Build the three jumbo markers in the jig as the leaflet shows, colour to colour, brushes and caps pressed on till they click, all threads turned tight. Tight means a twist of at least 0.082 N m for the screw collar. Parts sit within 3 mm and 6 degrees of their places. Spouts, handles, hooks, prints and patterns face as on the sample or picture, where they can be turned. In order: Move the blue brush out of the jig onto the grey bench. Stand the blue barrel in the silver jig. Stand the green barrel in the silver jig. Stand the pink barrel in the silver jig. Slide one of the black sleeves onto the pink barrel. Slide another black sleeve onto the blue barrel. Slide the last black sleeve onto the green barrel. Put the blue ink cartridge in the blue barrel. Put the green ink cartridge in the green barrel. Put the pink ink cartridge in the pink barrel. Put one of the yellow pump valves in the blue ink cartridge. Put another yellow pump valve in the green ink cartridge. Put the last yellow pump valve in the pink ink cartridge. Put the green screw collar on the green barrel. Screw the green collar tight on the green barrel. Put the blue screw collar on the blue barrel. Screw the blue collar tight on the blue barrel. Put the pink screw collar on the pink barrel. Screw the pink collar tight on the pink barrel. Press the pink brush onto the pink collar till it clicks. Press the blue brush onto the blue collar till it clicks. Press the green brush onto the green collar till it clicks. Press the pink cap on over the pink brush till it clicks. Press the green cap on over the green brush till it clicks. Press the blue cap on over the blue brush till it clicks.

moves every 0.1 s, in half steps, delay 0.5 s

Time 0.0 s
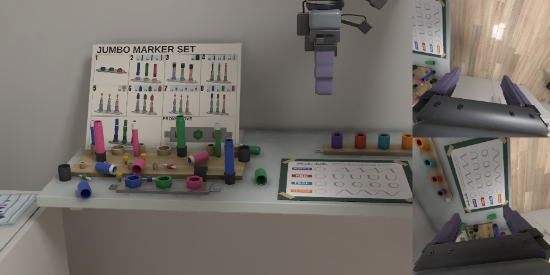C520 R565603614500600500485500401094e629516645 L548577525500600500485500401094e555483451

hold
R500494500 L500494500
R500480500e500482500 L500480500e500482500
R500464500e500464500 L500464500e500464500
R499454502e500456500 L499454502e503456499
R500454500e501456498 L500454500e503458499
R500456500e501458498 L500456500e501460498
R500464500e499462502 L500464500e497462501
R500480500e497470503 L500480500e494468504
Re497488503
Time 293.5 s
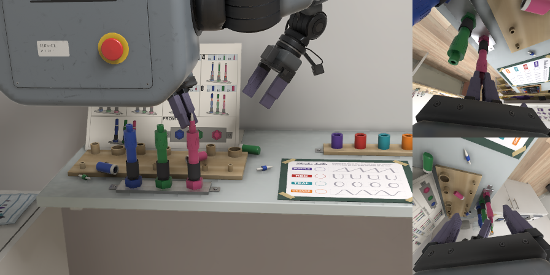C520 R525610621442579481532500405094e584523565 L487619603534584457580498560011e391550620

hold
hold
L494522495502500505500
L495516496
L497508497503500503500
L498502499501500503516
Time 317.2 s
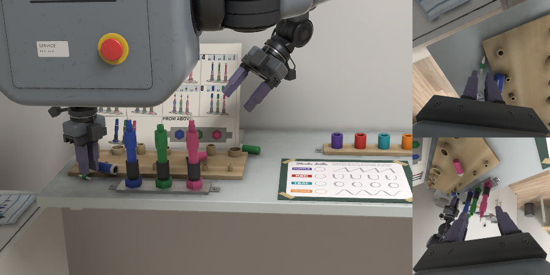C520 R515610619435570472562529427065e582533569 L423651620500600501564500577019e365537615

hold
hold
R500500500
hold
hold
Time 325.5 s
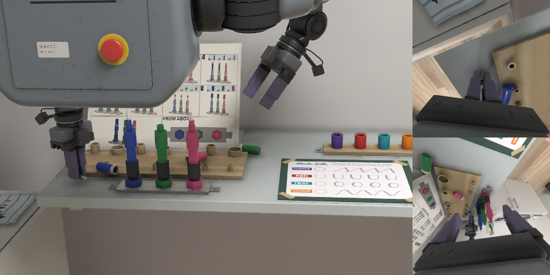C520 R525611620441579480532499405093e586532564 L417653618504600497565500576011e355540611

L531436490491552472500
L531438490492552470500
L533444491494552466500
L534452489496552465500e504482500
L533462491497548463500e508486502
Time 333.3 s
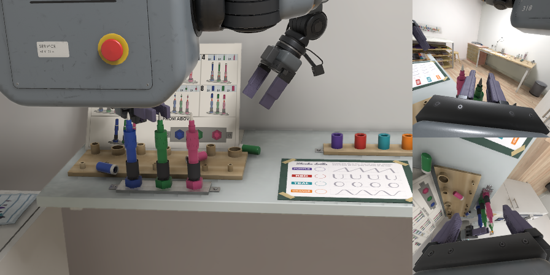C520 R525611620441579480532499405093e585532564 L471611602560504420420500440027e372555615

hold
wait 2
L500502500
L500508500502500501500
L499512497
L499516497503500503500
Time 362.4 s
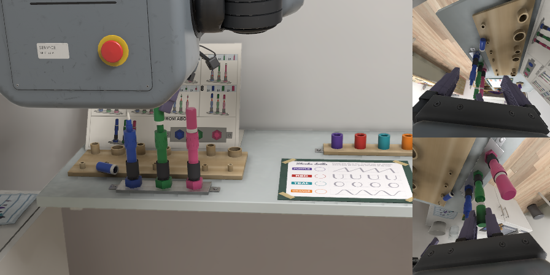C520 R470610605463589473560501420022e560533588 L422610636550579464558500582094e342535603

R500508500
R500516500
R501520498
R502520496
R503526493502500496500
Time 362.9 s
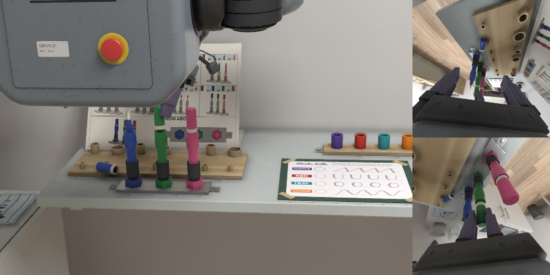C520 R470612605463589473560501420022e560533588 L422610636550579464558500582094e343534603

R504532491
hold
R502530490
R502524492
hold
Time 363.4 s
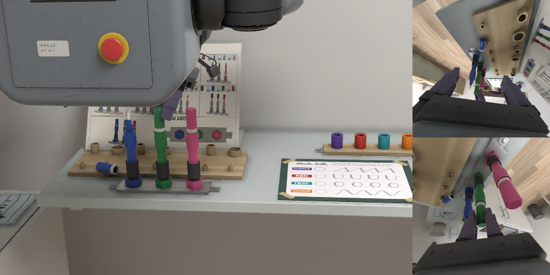C520 R470614605462588473560502420022e560534588 L422610636550579464558500582094e343534603

hold
R503526493
R503530493
hold
hold
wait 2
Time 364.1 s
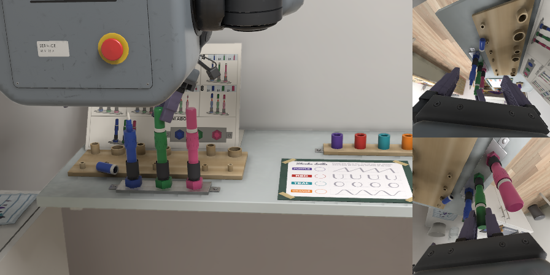C520 R470615605462589474560502420022e560535588 L422610636550579464558500582094e343534603

R501520494
R501512494501500498500
R500506496
R499502497500500500516
R498500499
hold
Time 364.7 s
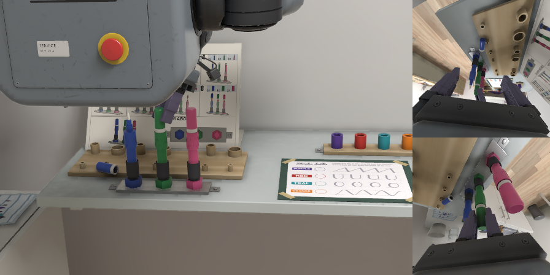C520 R471616605462589473560501420022e560535588 L422610636550579464558500582094e343534603

hold
hold
hold
hold
hold
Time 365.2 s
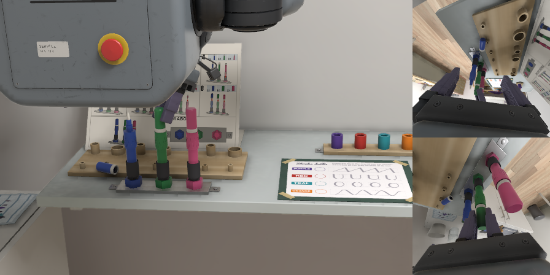C520 R471616605463589473560501420022e560535588 L422610636550579464558500582094e343534603

R500492500510500487500
R500482500519500473500
R497474501525502465500
R498470499526502462500e426420523
R498472499526500463500e416402516
R500476500521500468462e420410507
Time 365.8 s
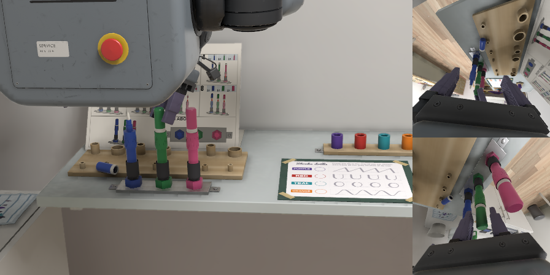C520 R471616605464589474560501420038e560535588 L422610636550579464558500582094e343534603

R500486500513500482500e449446501
R500496500
hold
hold
R500500500
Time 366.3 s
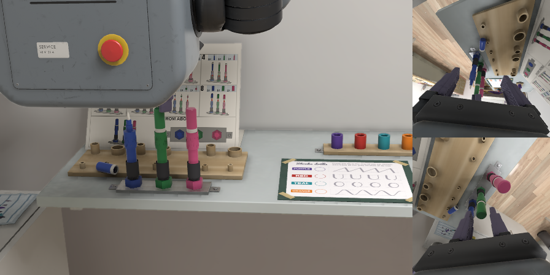C520 R470608604495600497560501420038e544517593 L422610636550579464558500582094e343534603

hold
hold
hold
hold
hold
hold
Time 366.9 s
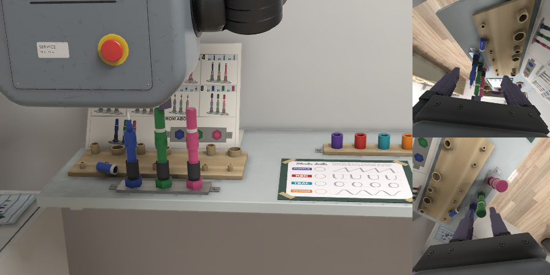C520 R470607604500600501560500420038e537510593 L422610636550579464558500582094e343534603

R500502500
R500506500
R501512498
R499516497
R502518496
R503524495
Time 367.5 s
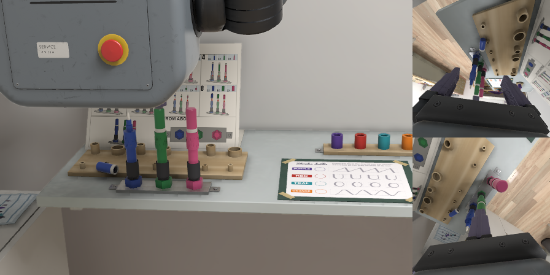C520 R470607604500600501560500420000e537510593 L422610636550579464558500582094e343534603

R503530493
hold
hold
R503520495
R503512495
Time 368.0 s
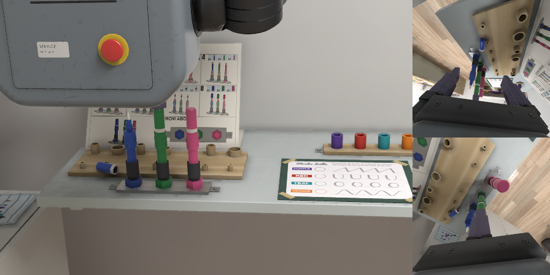C520 R470608605500600501560501420000e537511593 L422610636550579464558500582094e343534603

R501502498
R500494500
R499492502
hold
hold
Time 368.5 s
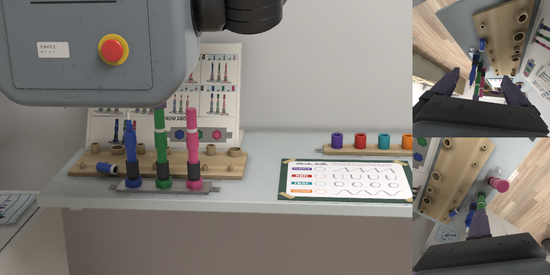C520 R470608604500600501560501420000e538511593 L422611636550579464558500582094e343534603

hold
R514492508 L506516496503500503460
R530486520499500502540 L514534489506498507460
R554488527497504507540 L524556482509496513460
R572494531492508516540e595506465 L529572476511494518500
R584502528491512524540 L534580474514494522460
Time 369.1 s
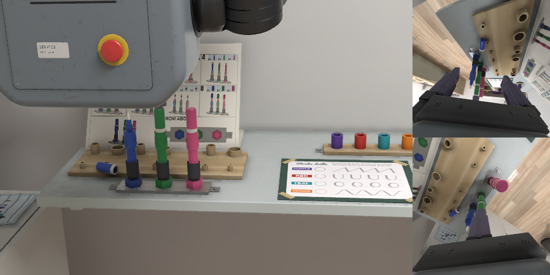C520 R470607604500600501560500420000e537511593 L422610636550579464558500582094e342534603

R588508525489514528540 L534584474514494522472
R586512520486516531540 L532582473513494519500
R584514519483516532540 L529576476513494519500e540526523
R586514518484516530540 L522560481510494516500
R586512520484516530540e558530445 L514538489508496510500
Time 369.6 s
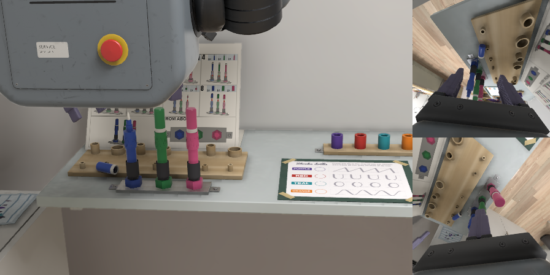C520 R481605610494600498557502418000e551510588 L426622632543585470556501583070e344538604

R583512521482514529530e540524461 L505518494
R581512520483512527500e525524474
R564510514486510522500e513520486
R542506508491508516500e506512492
R520502505495504506500
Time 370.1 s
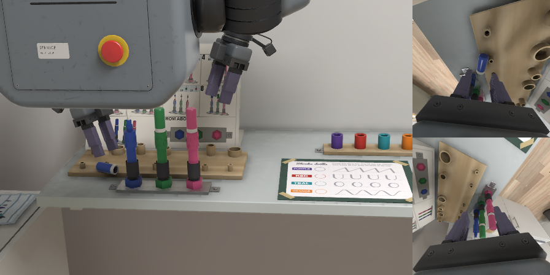C520 R505608616464593488543505410063e578522571 L435643625528595483551500586042e354546610

hold
hold
hold
hold
hold
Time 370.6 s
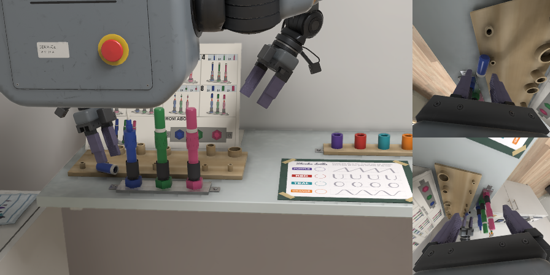C520 R524610620442579481532500405093e585527564 L436645624526595485550500587042e355547610

hold
L500510500
L500520500
L500526500
L500526500
L501524498
L500520500
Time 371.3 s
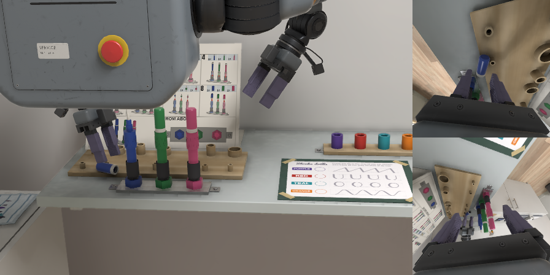C520 R525610620442579480532500405093e585527564 L436645625526595485550500587042e355547610

L500512500
hold
hold
hold
L500500500502500501473
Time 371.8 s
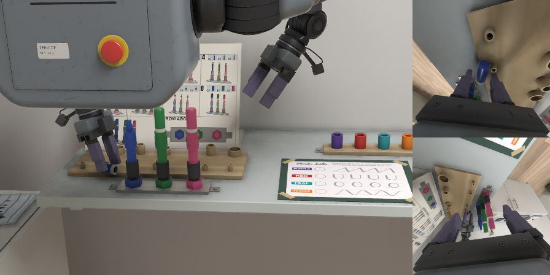C520 R525610620442579480532500405093e585527564 L436652624526595485550500587042e357551610

hold
hold
hold
hold
hold
hold
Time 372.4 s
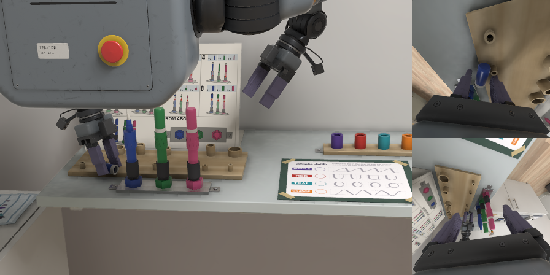C520 R525610620442579480532500405093e585527564 L436653624526596486550499587042e357551610

hold
L500482500501504498500
L503462499503510495500
L507450494507526485500
L511448490514544475500
L513450486517550473500e463474481
L515452487520550472500e468476483
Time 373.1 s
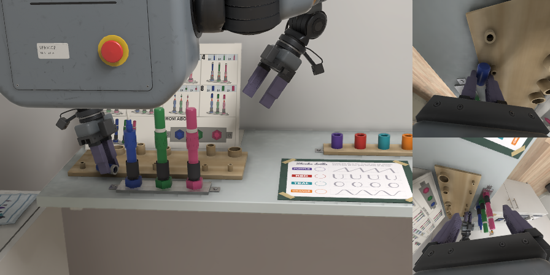C520 R525610620442579480532500405093e585527564 L436653624526596486550499587023e357551610

L515452487522550471500
L512452488522548471500
L512450488524546471500
L514448489529546471500
L515448487530546472500
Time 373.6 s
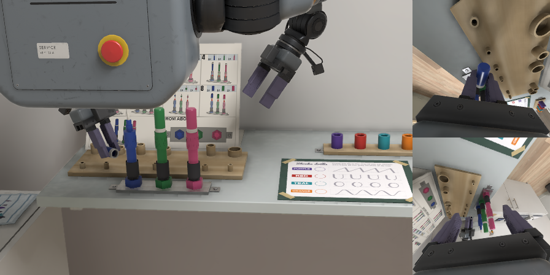C520 R525610620442579480532500405093e585527564 L438640622536592486572482567023e350545607

L513446486530544472500
L512444488533542471500
L512442488533542471500e474486475
L515442487536540470500e476482476
L514444489538538471500e477492474
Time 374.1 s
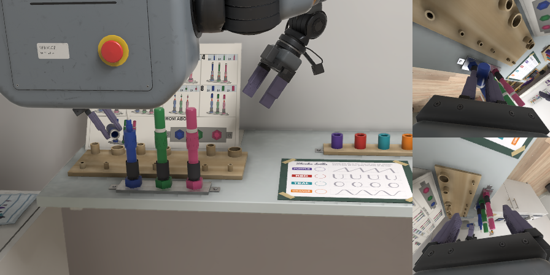C520 R525610620442579480532500405093e585527564 L441628619552584486584452526023e340541600

L510444487539536472500e475494473
L512446488542536471500e479494475
L512458488542534471500
L513472486542532471500
L512490488544530472500
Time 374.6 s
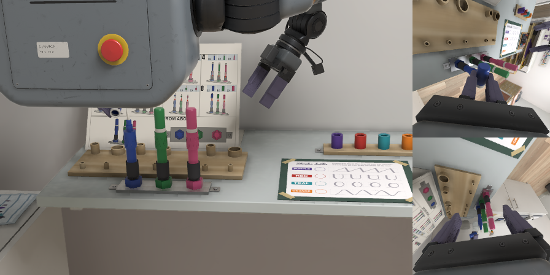C520 R525610620442579480532500405093e585527564 L445610615569570485564430469023e332537593

L512508488546528473500
L512518488548526472500
L510520487549524470500
L510522487548522472500
L509520489547518473500
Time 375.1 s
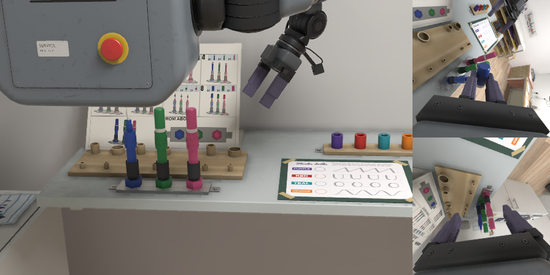C520 R525610620442579480532500405093e585526565 L449598612582555485528439426023e327537587

L509516491539514478500
L505512494526510486500
L503504497514504493500
hold
L500500500
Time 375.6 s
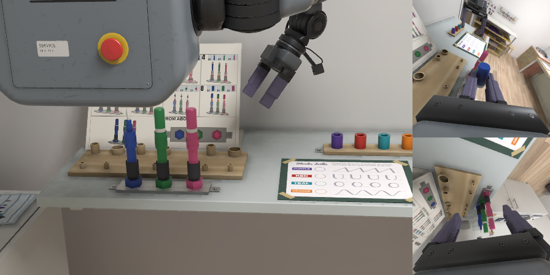C520 R525610620442579480532500405093e585526565 L452602608591538485494477403023e326544585

hold
hold
hold
hold
hold
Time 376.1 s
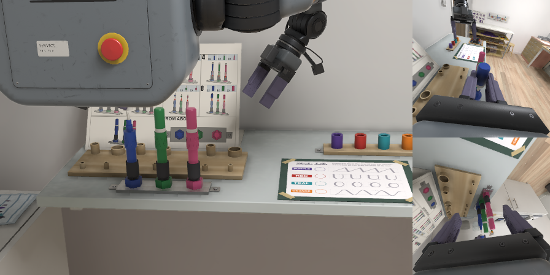C520 R525610620442579480532500405093e585526565 L453605607594530486485500401023e327547585

L500514500501500498500
L500530500e508508510
L500540500e511510514
L499540502
L500532500
L498524499
L499512497
hold
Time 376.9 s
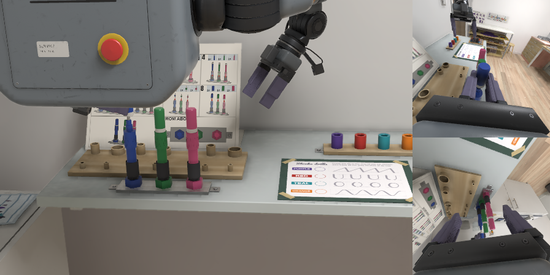C520 R525610620442579480532500405093e585527565 L453609607595530486485500401023e327548586

hold
hold
L500508500
L500516500
L500520500501500503500
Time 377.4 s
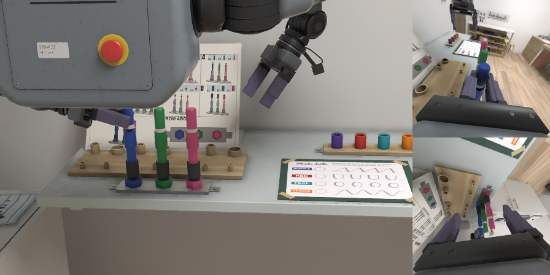C520 R525610620442579480532500405093e585527564 L453615607594530486486500401023e329551588

L498520499500500504500
L495528496499500506500
L494534493500500509500
hold
hold
hold
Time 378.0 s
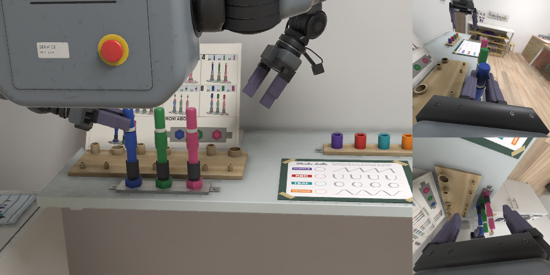C520 R525610621442579480532500405093e585527564 L454617607595530486485501401023e330552588

hold
L495528496
L495532496
hold
hold
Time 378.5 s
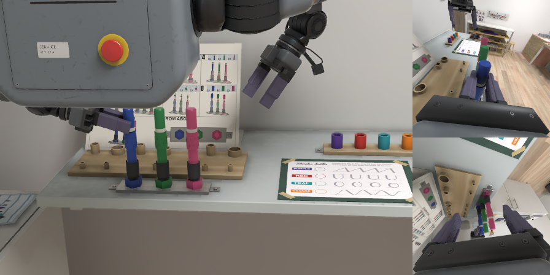C520 R525610621442579480532500405093e585527564 L453619607594530486485502401024e330552589

L495524497500498509500
L496516498499498506500
L498508499498498504500
L500502500499498502516
L500500500
hold
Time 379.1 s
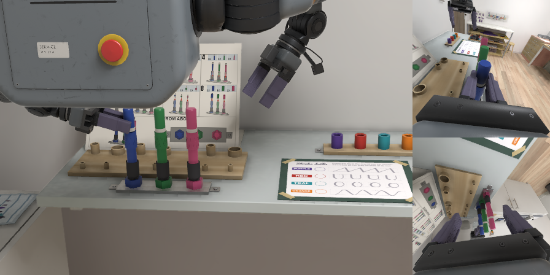C520 R525610621442579480532500405093e585527564 L454619607595529485484501401023e331553589

hold
hold
hold
hold
L500484500500500491500
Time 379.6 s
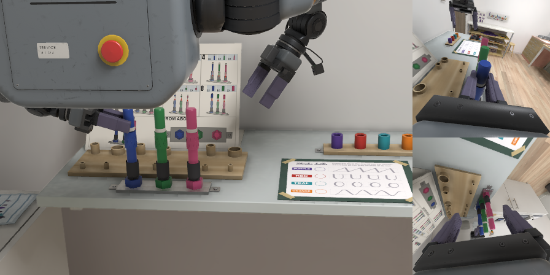C520 R525610620442579480532500405093e585527564 L453618607595529486485501401030e330553588

L502466501497500483500
L503454499495500478500
L504448500496500474500
L503454499496500474500
L503462499497500479500
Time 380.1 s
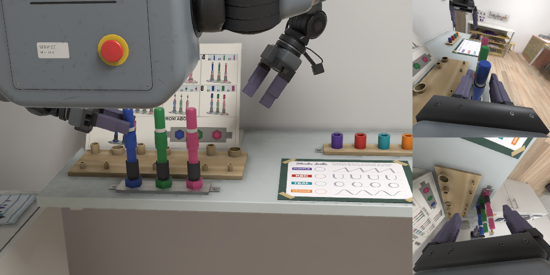C520 R525610620442579480532500405093e585527564 L453618607595530486486501401039e330552588

L502478501499500488500
L500492500
hold
L500502500500500500461
hold
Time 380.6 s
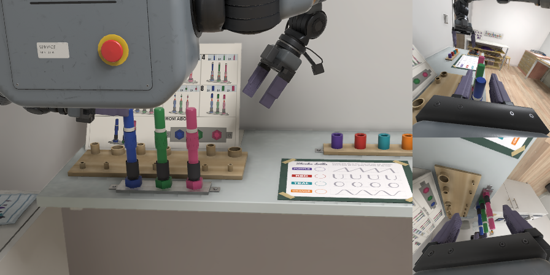C520 R525610620442579480532500405093e585527564 L454606607599509486486500401039e328554585

L500500500
hold
hold
hold
hold
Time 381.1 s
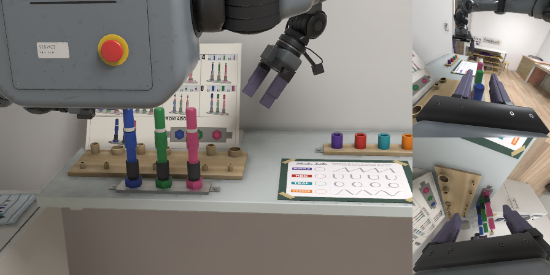C520 R525610620442579480532500405093e585527564 L454603607599504486486500401039e328555585

hold
L500502500
L500506500499500502500
L499512497e504496506
L499516497501500503500
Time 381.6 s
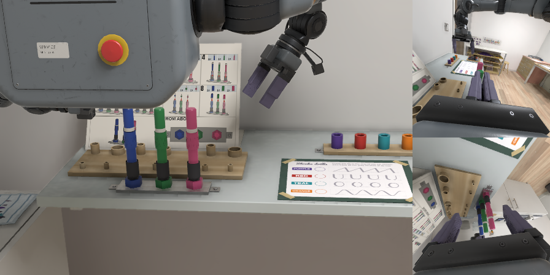C520 R525610620442579480532500405093e585527564 L454603607599504486486500401001e328555585

L498522499500500504500
L497528497499500506500
L495532496498500508500
hold
L495532496
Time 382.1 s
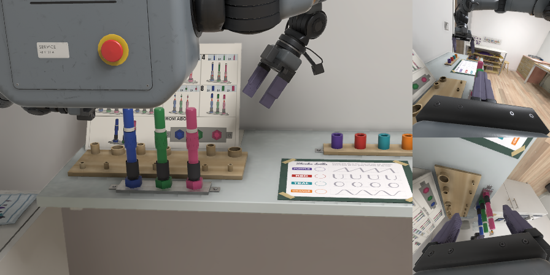C520 R525610620442579480532500405093e585527564 L454604606599504485485500401000e329554586

hold
hold
L495520496
L497510497497498507500
L498500499498500504500
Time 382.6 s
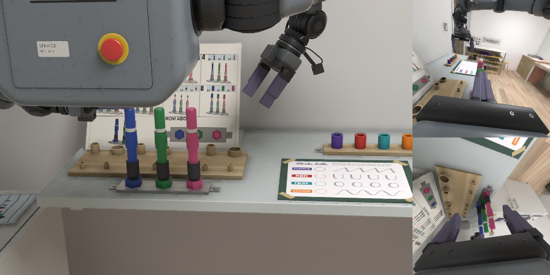C520 R525610621442579480532500405093e585527565 L454605607599503485485502401000e329555586

L500492500500500500500
L501490503
hold
hold
hold
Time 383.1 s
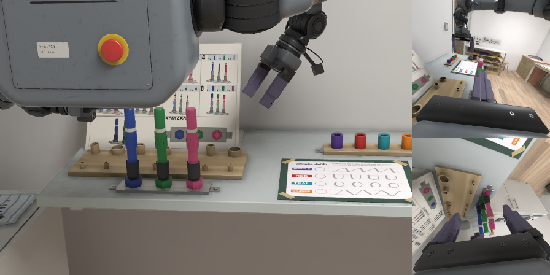C520 R525610621442579480532500405093e585527564 L454605607599504485485501401000e329555586

L497488501494500504500
L493480506485500509500
L488488512468500516500
L484500517452500524500
L479506521447498529500
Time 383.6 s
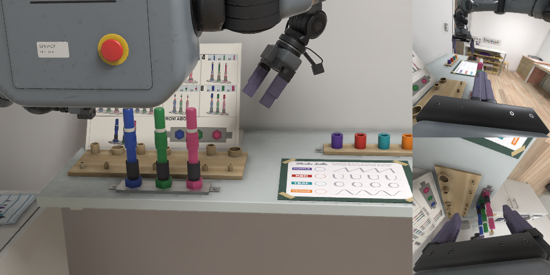C520 R525610620442579480532500405093e585527564 L454603607599504485485500401000e329554586

L477508522447494529500
L477508520447492529500
L480508519446492530500
L479508521446490530500e504480511
L479508521449488529500
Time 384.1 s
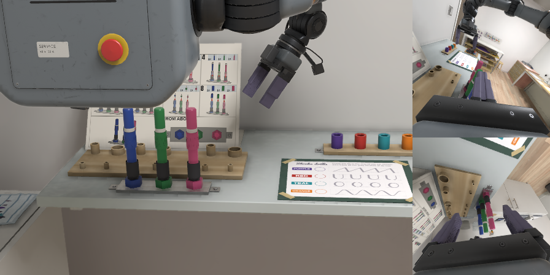C520 R525610620442579480532500405093e585527564 L451601610598514483488470405000e327550584

L478508519448486531500
L478508519450484532500
L477508520450482532500
L477508520452482533500
L479508521452480533500
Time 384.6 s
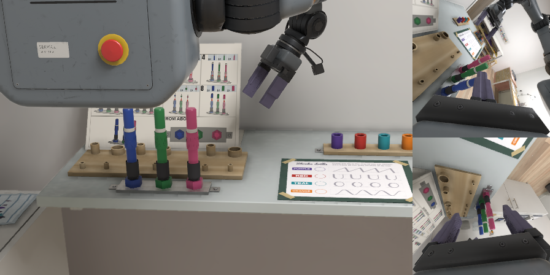C520 R525610620442579480532500405093e585527564 L446603615593530480507430429000e326545584

L479508521454478534540
L477508520456476535540
L477508520456474533540
L477508520458472534540e515486520
L476508518459472536540e519484522
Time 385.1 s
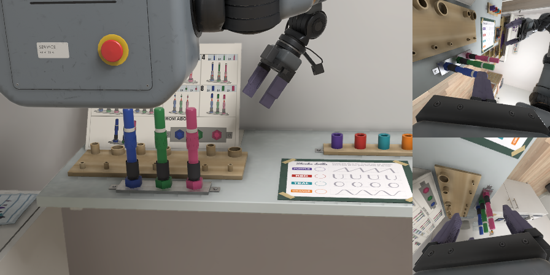C520 R525610620442579480532500405093e585527564 L439605621585546475540412473000e327542587

L476506520459470536540e520484523
L477506520462470535540
L477508520464468536540
L477508520464466536540
L477506520465466537528
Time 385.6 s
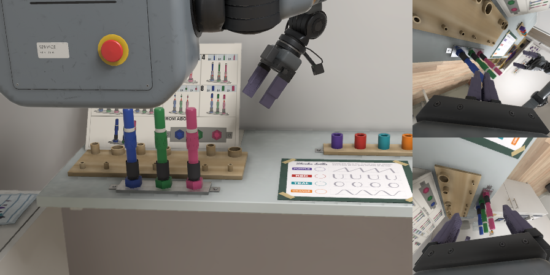C520 R525610620442579480532500405093e585527564 L432608627573562471569432527016e331539592

L478504519468466536500
L483504514476474529500
L487504509485482519500
L493502506493490510500
L497500501498498504500
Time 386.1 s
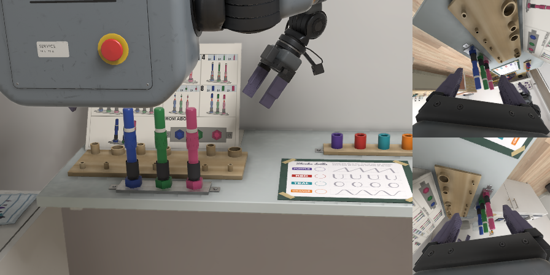C520 R525610620442579480532500405093e585527565 L425610633559574467569475567088e337536598

L500500500
hold
hold
hold
hold
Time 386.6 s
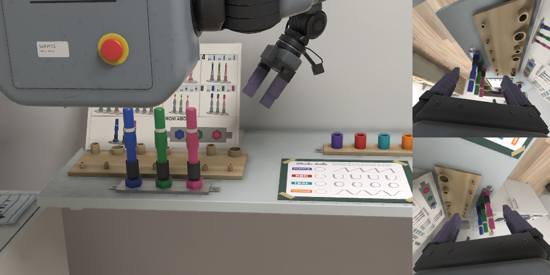C520 R525610620442579480532500405093e585527564 L422610636550579464558500582094e342534602

hold
hold
hold
hold
hold
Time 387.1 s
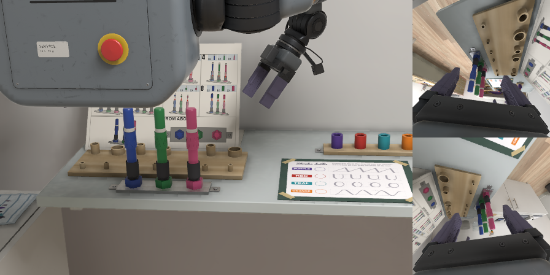C520 R525610620442579480532500405093e585527564 L422610636550579464558500581094e343534603

hold
hold
hold
hold
hold
